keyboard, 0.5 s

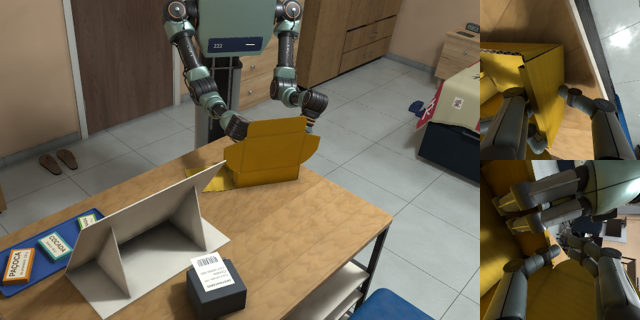R 255 866 1356, 89 44 9, 43 -90 7, 11, tips 0 -8 140, 12 20 146, -12 20 147. L 244 930 1408, -31 91 -28, 91 37 20, 3, tips 0 5 139, 12 -15 146, -12 -15 147. Base. Camera 955, 4 56 83, 100 -7 0

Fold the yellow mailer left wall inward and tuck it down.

R> d2 r29 s3 z53 L> a1 r8 z25 thumb 0 22 6 index 0 -12 1 middle 0 -14 1
